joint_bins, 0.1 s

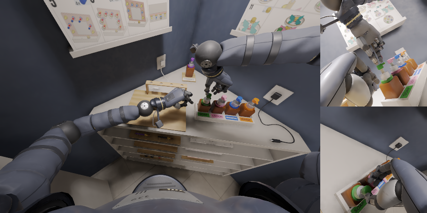R joints 120 40 -119 114 -95 103 -39, 484 -256 1039, 0 0 -100, 26 -97 0, 22, tips 15 27 125, 24 64 126, 6 64 126, -10 40 66, -22 39 60. L joints 53 24 -78 103 -54 0 115, 463 -167 993, 17 -82 -55, -22 51 -83, 0, tips 21 -44 80, 17 -47 124, 6 -44 74, -10 -41 66, -22 -39 60. Torso joints 688. Camera 126 -3 1393, 62 -3 -78, -4 -100 0

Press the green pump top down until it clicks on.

128 128 128 128 128 128 128 36 128 129 128 128 126 128 128 128 128 128 128 128 128 128 128 128 128 128 128 128 128 128 0 128 128 128 128 128 128 128 128 128 128 128 128 128 128 128 128
